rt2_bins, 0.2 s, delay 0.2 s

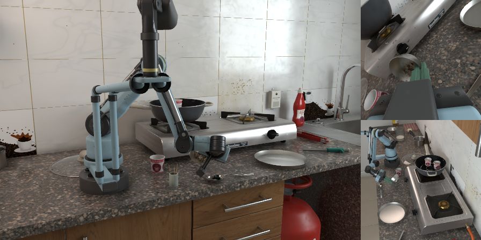R 382 -40 872, 39 80 -45, 76 -56 -33, 5. Camera -222 -1024 1245, 43 88 -21, 90 -44 0

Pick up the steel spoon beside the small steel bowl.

0 128 128 128 119 136 127 254
